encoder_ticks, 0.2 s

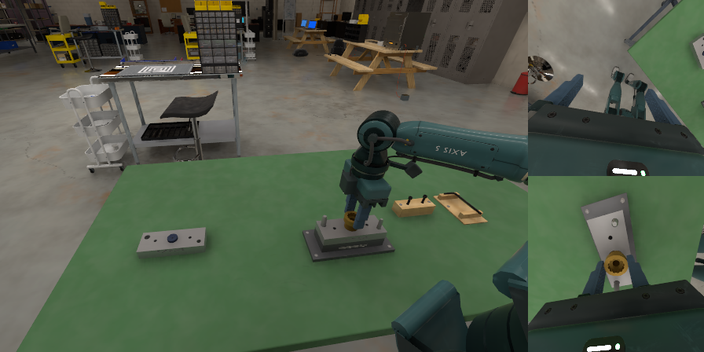R joints 105 90 -107 114 -91 88 -42, 353 -435 968, 0 0 -100, -92 40 0, 38. L joints 131 59 -101 104 -62 109 -120, 386 285 1198, -1 0 -100, 20 -98 0, 110. Torso joints 412. Base. Head -31 34. Camera 105 -46 1359, 71 -43 -56, -52 -86 0
3246,3072,826,3344,1016,3046,1567,38,3542,2715,903,3234,1342,3286,682,110,412,0,0,2048,1694,2437

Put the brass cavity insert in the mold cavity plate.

3239,3071,822,3344,1012,3037,1568,28,3542,2715,903,3234,1341,3286,682,110,412,0,0,2048,1694,2437
